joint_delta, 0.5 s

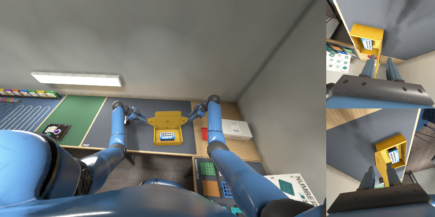R joints 2 33 68 30 -105 -84, 611 -123 219, -8 49 -87, -100 -2 8, 35. L joints 22 21 77 46 -104 -91, 555 242 192, 12 -70 -71, 98 19 -2, 34. Torso joints 805. Base. Camera 105 12 925, 62 10 -78, 16 -99 0

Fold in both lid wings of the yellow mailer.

R505546392514531363500 L500500501500499500500 B500500500
